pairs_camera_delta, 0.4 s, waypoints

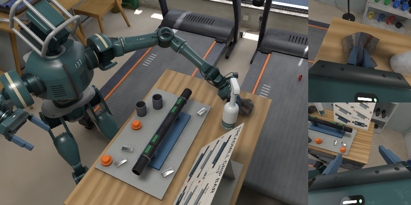R -419 124 1011, 82 54 16, -14 47 -87, 110. L 434 -2 1416, 71 68 17, -49 65 -58, 16. Base. Camera 1082, -7 -69 -72

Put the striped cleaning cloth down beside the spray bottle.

R: position x=+0 y=+0 z=+0 | L: position x=+0 y=+1 z=+0 rotation rx=+0.0 ry=-0.2 rz=-0.1 grip=+47 | base forward=+0 left=+0 turn_left=-0.1
